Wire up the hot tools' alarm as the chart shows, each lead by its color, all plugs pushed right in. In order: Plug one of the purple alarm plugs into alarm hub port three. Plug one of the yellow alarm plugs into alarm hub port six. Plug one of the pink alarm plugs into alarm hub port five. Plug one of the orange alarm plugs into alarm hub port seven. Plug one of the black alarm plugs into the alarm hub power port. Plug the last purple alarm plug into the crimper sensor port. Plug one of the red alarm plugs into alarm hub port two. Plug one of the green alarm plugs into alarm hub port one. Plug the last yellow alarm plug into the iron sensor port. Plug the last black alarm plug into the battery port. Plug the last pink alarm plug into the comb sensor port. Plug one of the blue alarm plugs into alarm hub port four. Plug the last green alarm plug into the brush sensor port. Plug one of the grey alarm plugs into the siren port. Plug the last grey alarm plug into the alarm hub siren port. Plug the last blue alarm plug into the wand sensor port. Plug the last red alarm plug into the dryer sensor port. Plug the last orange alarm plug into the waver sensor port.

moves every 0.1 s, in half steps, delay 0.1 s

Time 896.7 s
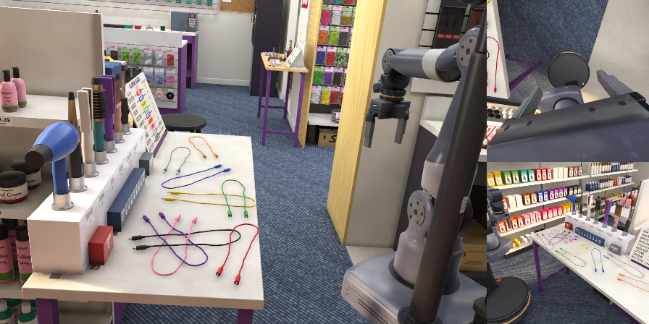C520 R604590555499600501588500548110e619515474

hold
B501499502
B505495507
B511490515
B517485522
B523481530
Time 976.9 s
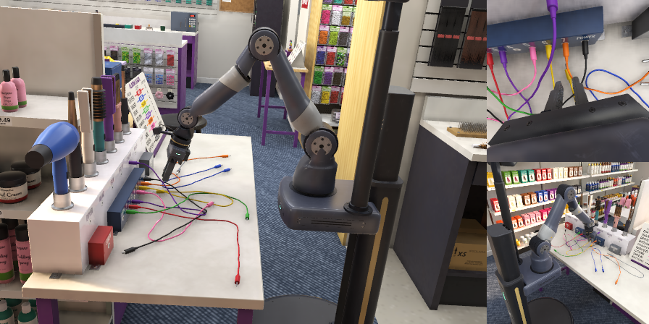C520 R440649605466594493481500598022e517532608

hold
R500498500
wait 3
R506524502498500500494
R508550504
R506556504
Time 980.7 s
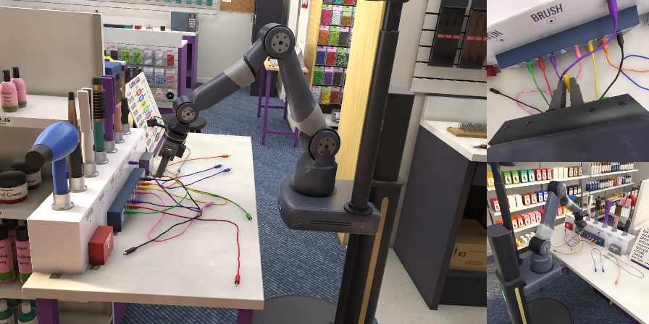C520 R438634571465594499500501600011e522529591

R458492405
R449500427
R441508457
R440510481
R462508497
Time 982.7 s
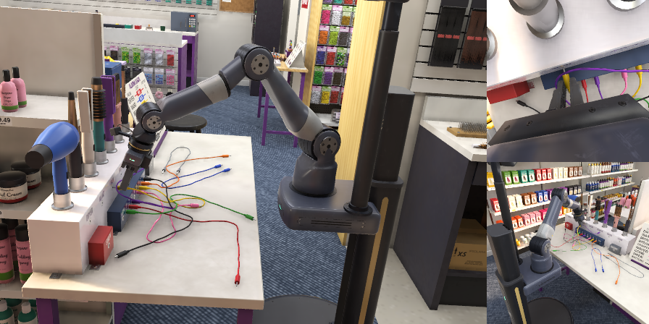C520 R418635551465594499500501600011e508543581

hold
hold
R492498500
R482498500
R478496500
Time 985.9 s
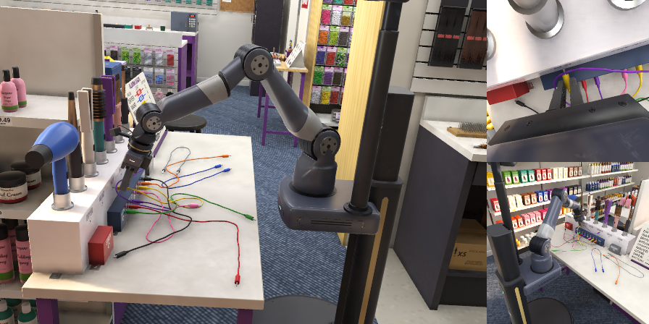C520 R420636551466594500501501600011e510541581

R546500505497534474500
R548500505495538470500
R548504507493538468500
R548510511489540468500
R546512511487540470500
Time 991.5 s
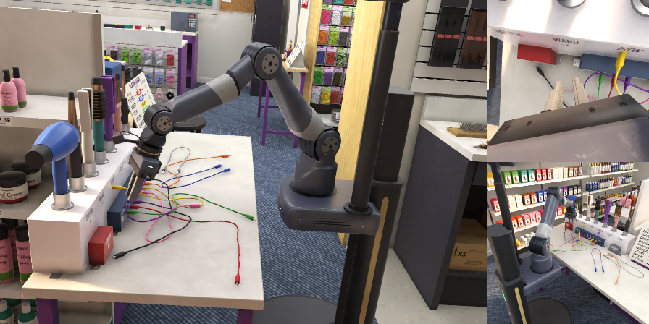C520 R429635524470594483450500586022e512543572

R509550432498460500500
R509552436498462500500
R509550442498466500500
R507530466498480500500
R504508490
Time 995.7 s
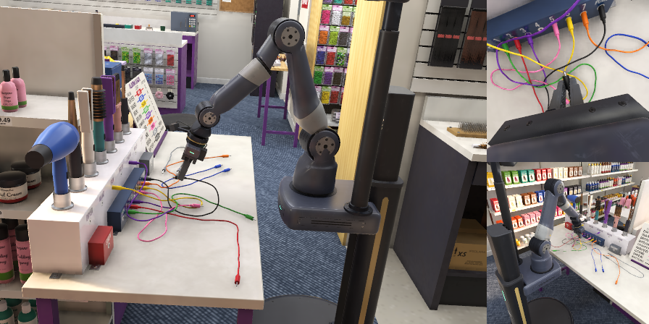C520 R455641598465594499500501600011e532523603

R482508624
R474510625
R466512625
R462514623
R460514619
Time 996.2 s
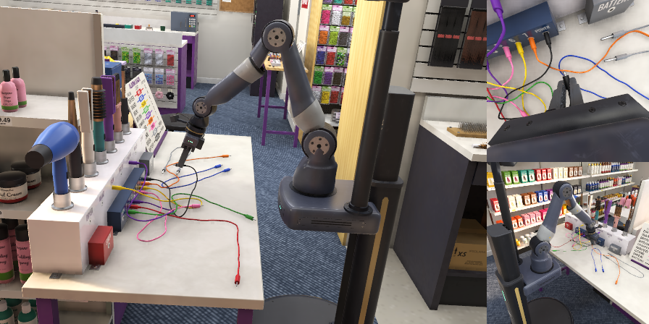C520 R448643629465594499500501600011e524528618

R460516611
R458522597
R457532565
R457538533
R458534511
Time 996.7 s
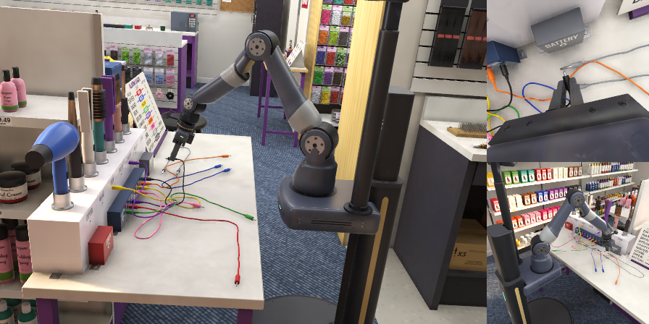C520 R437650653466594499500500600011e513539630

R464526503
R472512499500500502500
R478502498
R482498500
R484500500
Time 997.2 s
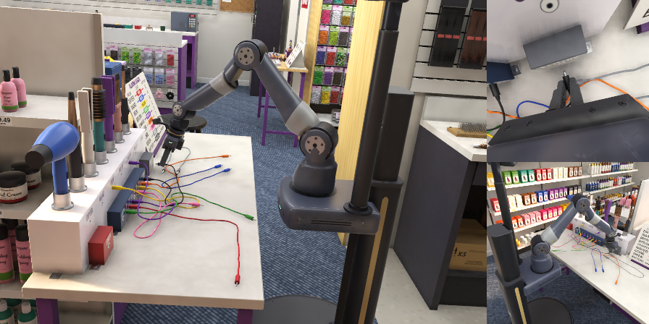C520 R428655654465594500500500600011e507544631

R486500498
R488498498
R492498500
hold
hold
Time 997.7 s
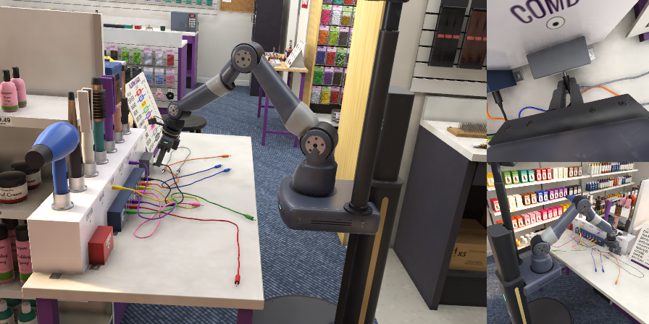C520 R425655653465594499500501600011e506546631

hold
R492496502
R486496500
R480496500
R478496500
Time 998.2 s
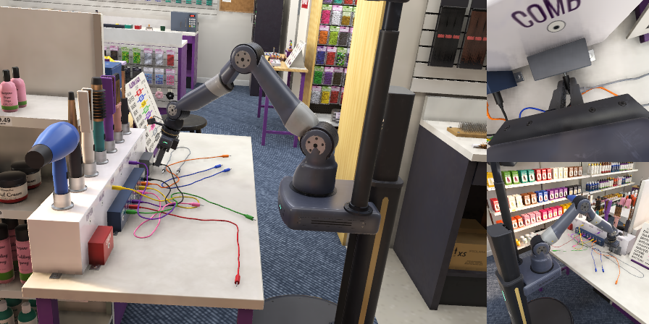C520 R424655653466594499500501600011e505546631

R480496502
hold
R494496502
R500496502500500506511
hold
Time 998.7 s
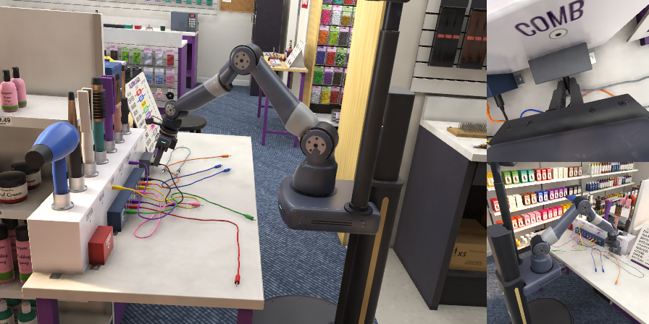C520 R423655653466594499500501600011e505547631

hold
hold
hold
hold
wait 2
R502500498
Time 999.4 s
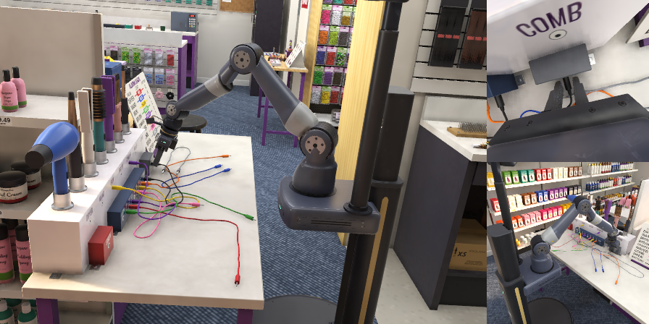C520 R423655654464593499500501600022e505546631

hold
hold
hold
R530468499
R558438497500496500500
R572424479500476500500
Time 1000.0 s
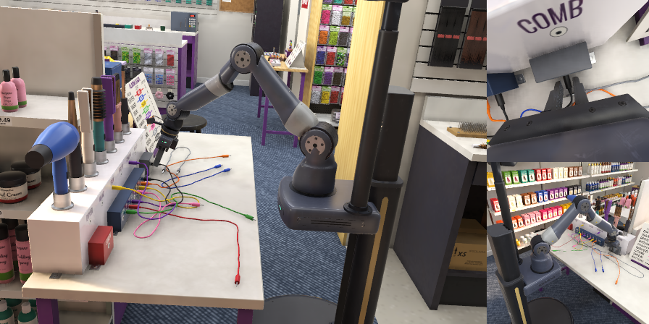C520 R427651653464593499499501600022e511540629

R567432457500452500500
R553444439500432500500
R537462429500420498500
R528478423500414498500
R529488425498414498500
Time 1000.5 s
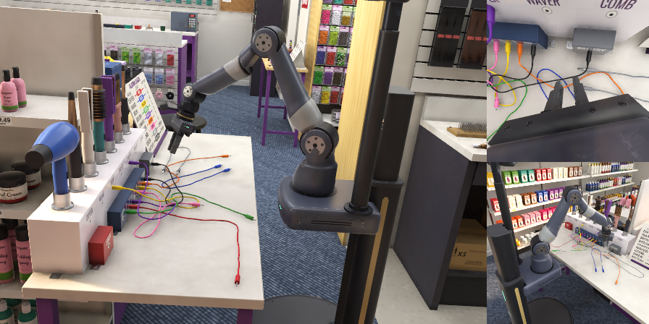C520 R441636639470594482447499585022e522530624

R531498427498414498500
R531504427500414498500
R531508429500416500500
R533508431498416500500
R533508431498416500500
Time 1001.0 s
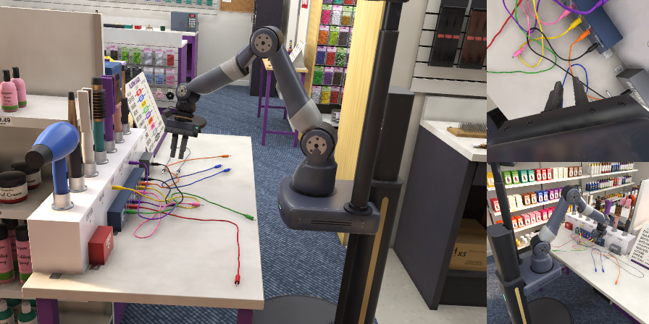C520 R450637617495594466401500513022e518532620

R533508433500416500500
R533508435500416500500
R531508437500418500500
R531512437500416500500
R529516439500418500500
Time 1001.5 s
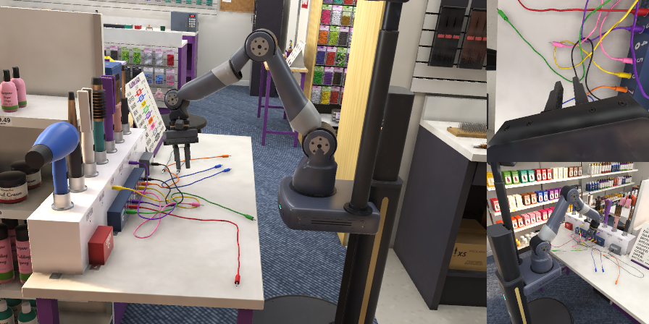C520 R457639601519594472417500444022e513534610

R529524439498418500500
R529530439498416500500
R529536441500416500500
R525536447500424500500
R515524468498452500500
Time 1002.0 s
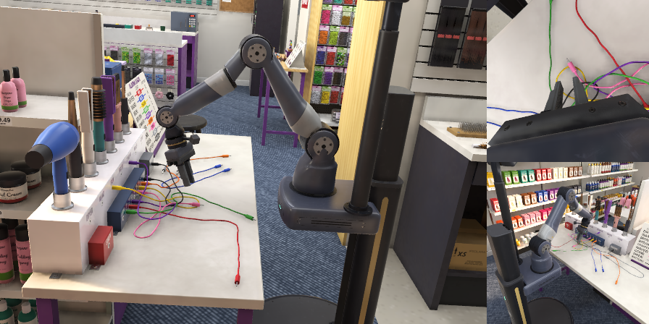C520 R465649583534594496488500401022e509538596

R506506490498484500500
hold
hold
hold
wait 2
R502500504
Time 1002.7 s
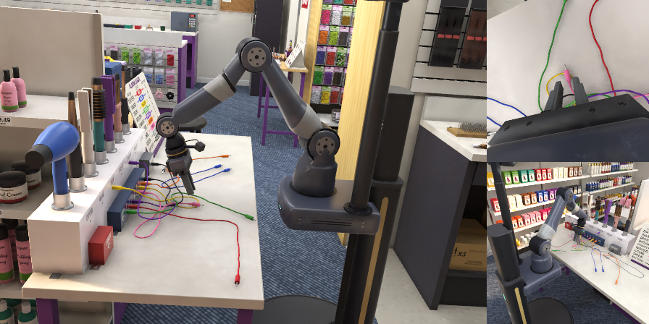C520 R466649581534594498495499400022e509539595

hold
hold
hold
R512522502500504502500
R522546502502506502500
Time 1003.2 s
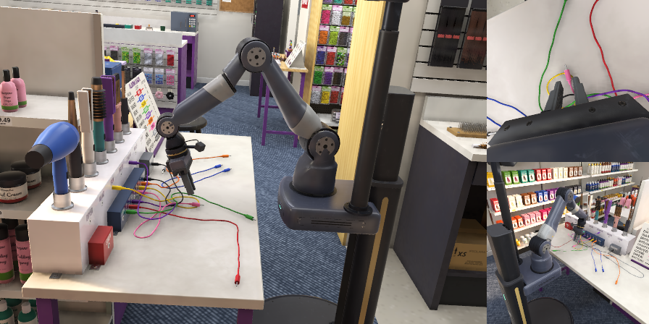C520 R467653582533594497493500400022e508539595

R518548500
R508540500
R504526502
R502516502
hold
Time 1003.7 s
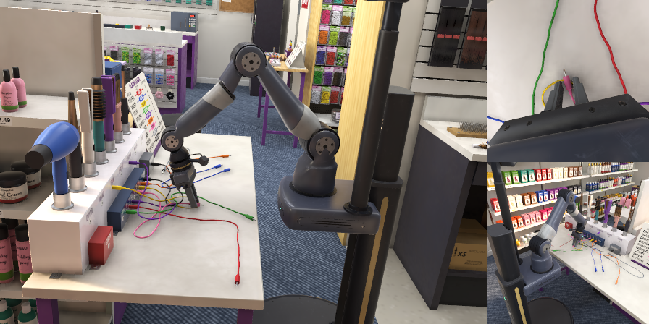C520 R469661582533594498493500400022e505543594

hold
R502502500500502500478
hold
hold
hold
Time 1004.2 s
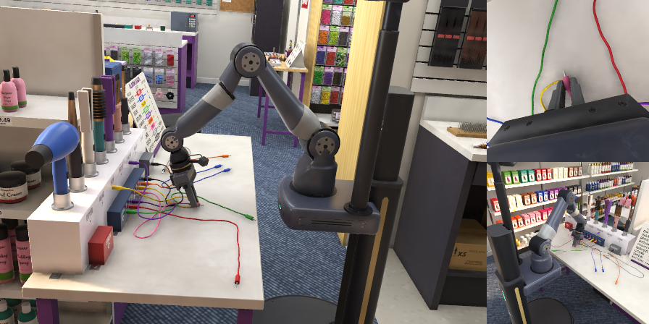C520 R469661581533594497492500400011e505543594

hold
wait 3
R500460506500504500500
R496420512500512500500
R487412530500538500500
R479432548500562500500
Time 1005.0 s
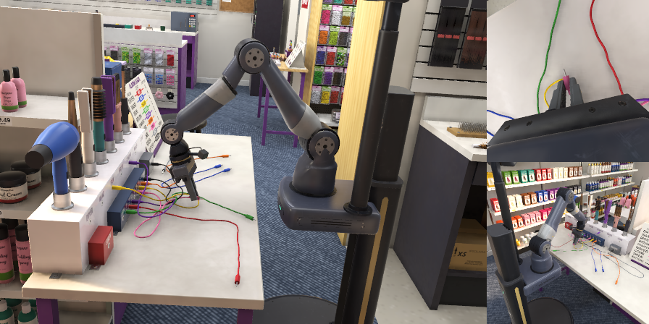C520 R467648584532594493478500402011e511537598

R471452559500574500500
R469468563500580500500
R467478565500580500500
R465482567500582500500
R465486565502580500500
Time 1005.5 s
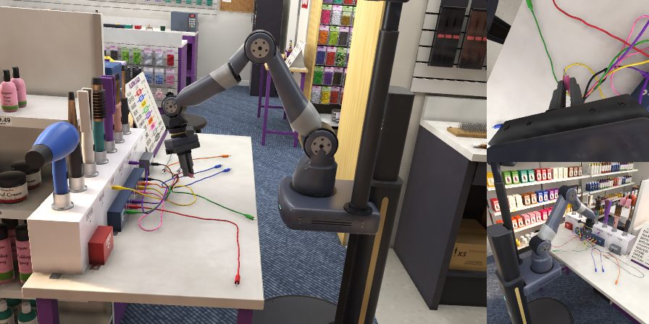C520 R459640600521594474423500437011e514533611

R465486567502580500500
R465486567500578500500
R465488569500580500500
R465488569500580500500
R465488569502580502500
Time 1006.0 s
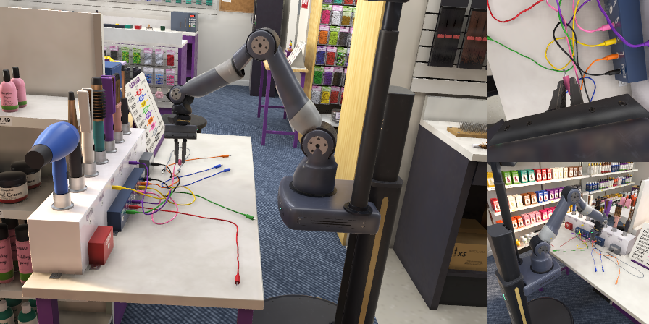C520 R448636620495594466401501516011e518532621

R465488571502580502500
R465488573500580500500
R465488573500580500500
R467490573502580500500
R467490575502580502500
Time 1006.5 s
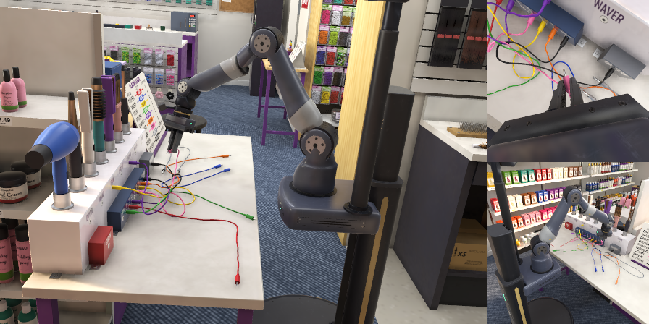C520 R439633638474594477434501575011e520532626

R465494573500578502500
R457498571500574500500
R445504561502566500500
R437510539502542502500
R438512515500518502500
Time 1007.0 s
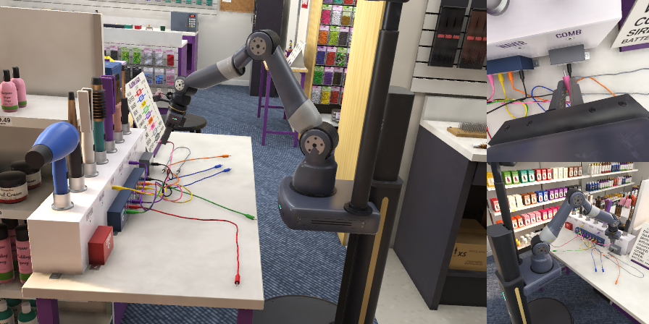C520 R427633656465594498495501600011e514538629

R462508505500506500500
hold
hold
hold
hold
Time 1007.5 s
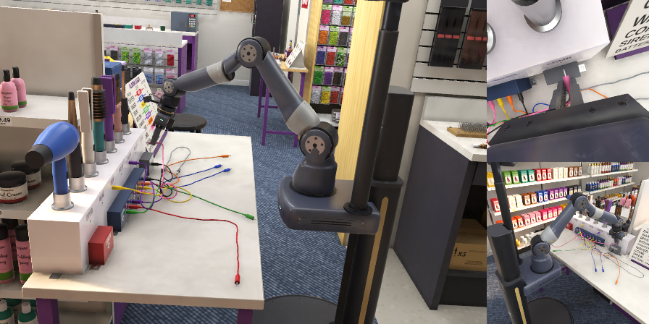C520 R420635657465594499500501600011e510541630

hold
R492498500
R484498500502500502500
R484498498
R488498498
R492498500
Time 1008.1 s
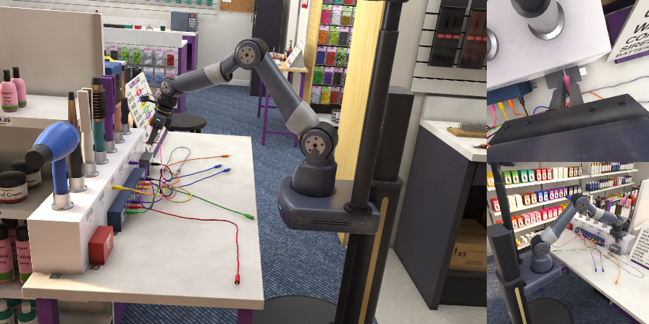C520 R416635657464593500500500600011e508543630

hold
hold
R490498500
R482498500
R474498501
R466498501
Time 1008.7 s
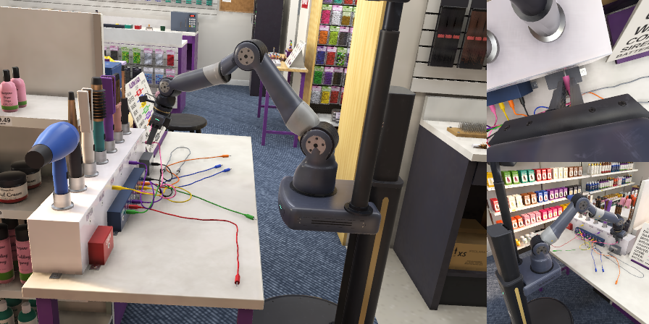C520 R416635657467594499500500600011e507544630

hold
R466500501
hold
hold
R482500502500500516500
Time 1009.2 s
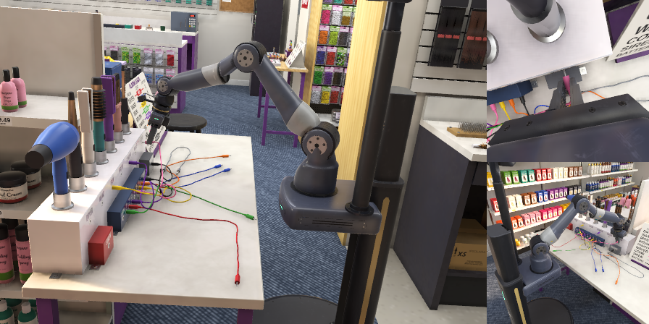C520 R416635657469595499500501600011e506545630

R494500502500500520500
R490500500502502516500
R480498500
R472496501500500504500
R466496501
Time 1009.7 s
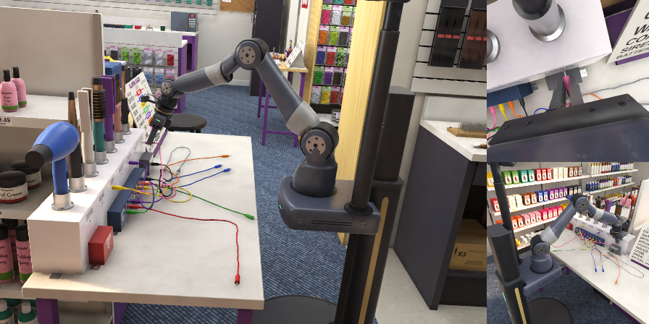C520 R416635657463593499500501600011e508543630

R464498501
hold
R466498501502500512500
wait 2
R482498500
R494498500500500512511
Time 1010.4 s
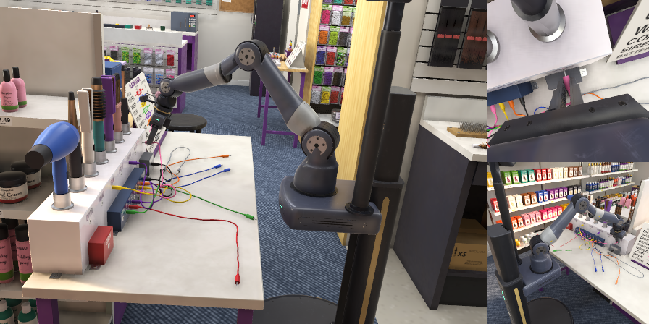C520 R416635657464593499500501600011e508543630

R498498500
hold
hold
hold
hold
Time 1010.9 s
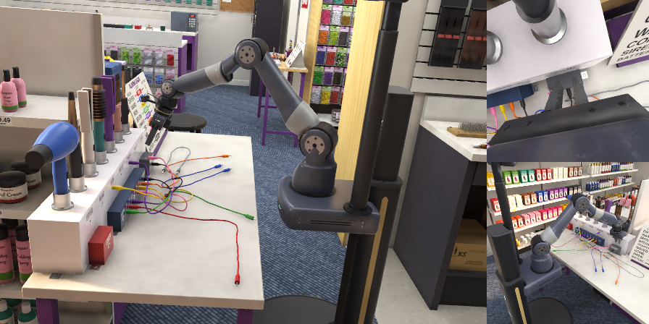C520 R416635657460592499500501600022e509542630

R502498500
hold
hold
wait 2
R502498498
hold
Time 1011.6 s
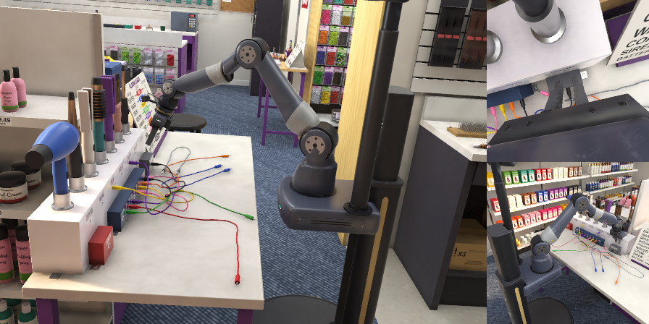C520 R416635657460591499500501600022e509542630

hold
hold
R534494487500498500507
R561494471500492500508
R555506447500478498500
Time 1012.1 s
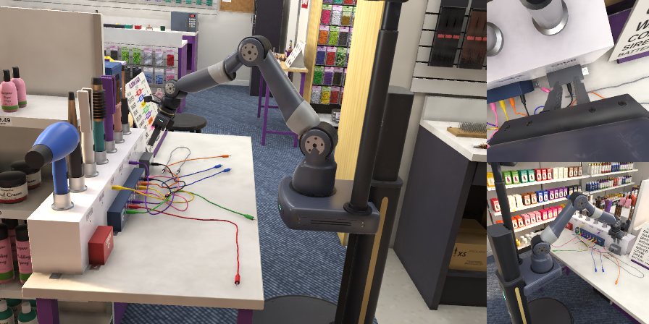C520 R424634652460591498495500600030e514537628

R533528427502466494500
R516540420502458494500
R508544422500458494500
R495548444500468496500
R483548468500482498500
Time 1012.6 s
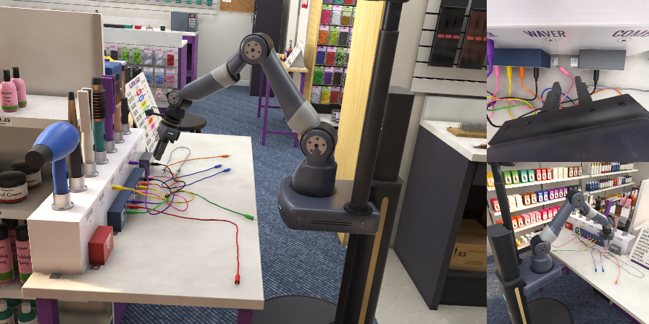C520 R426645635466593487464500593030e510539623

R488532486500492500500
R496510496500498500500
hold
hold
R494524498500496500500
R486550494500494500500
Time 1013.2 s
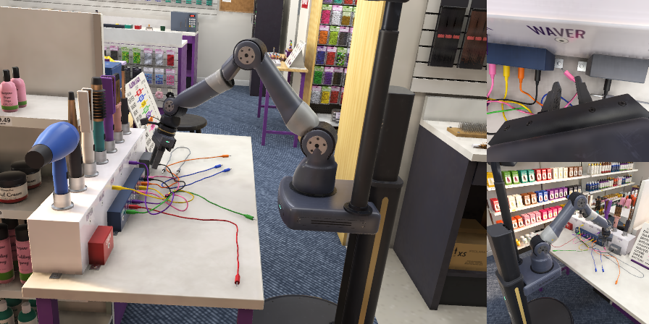C520 R424650633467593486461500592030e506543624

R488554496500496500500
R494542498
R500528500
R502516500
hold
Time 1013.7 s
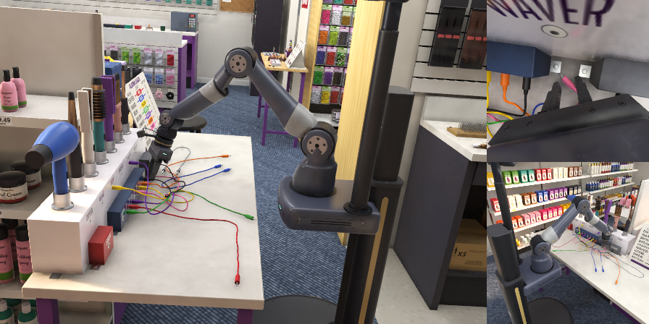C520 R421662632468594485458500591030e500549625

hold
R502500500500498500470
hold
hold
hold
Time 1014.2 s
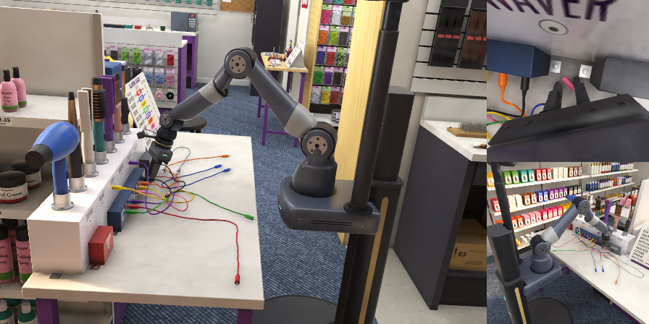C520 R421662632468594485457500590016e500549625

hold
hold
hold
hold
R524482512
R542460521
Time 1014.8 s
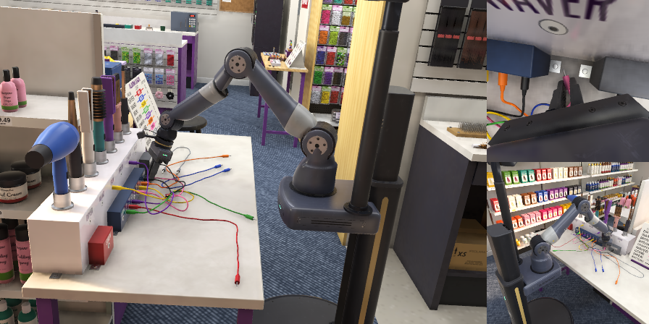C520 R423661633468594485457500590011e502548625

R536428521500504502500
R520408520500508500500
R511396536500518498500
R509402556500532498500
R508430584500548500500
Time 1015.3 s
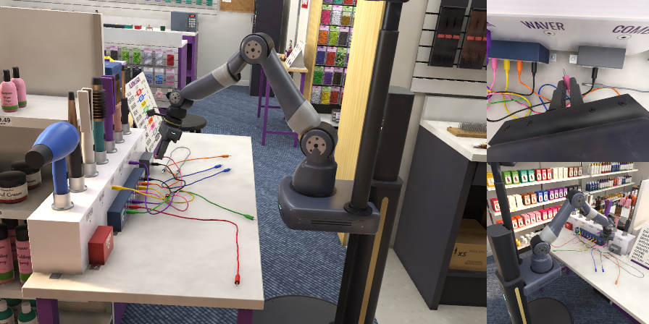C520 R429637642466594490471500596011e515535625

R502470594500554500500
R477500570500540500500
R455516531500518500500
R452514509502506500500
R462506501
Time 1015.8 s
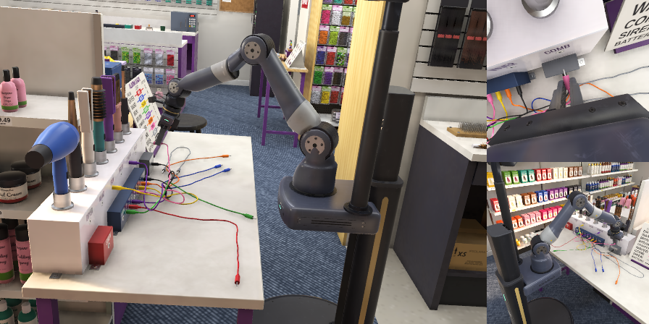C520 R422636657465594499500501600011e511540630

R474500499
R480498500
R484498500
R486498500
hold
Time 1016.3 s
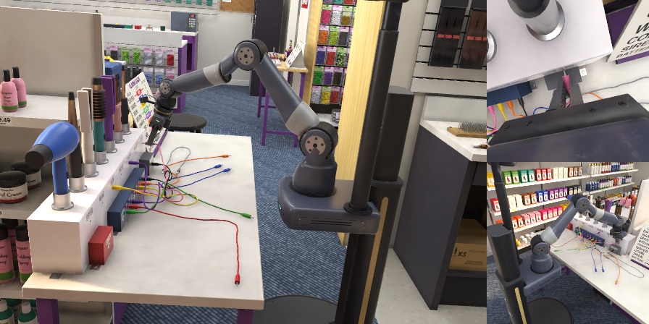C520 R416636657465594500500500600011e507544630

R496498498
hold
hold
R492498500
R482496498
R478496498
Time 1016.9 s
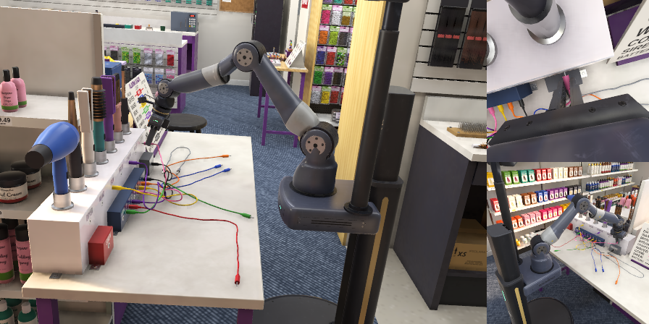C520 R414636657466594500500500600011e506545630

R476496498
hold
hold
R492496500500500506500
R498496500500500506511
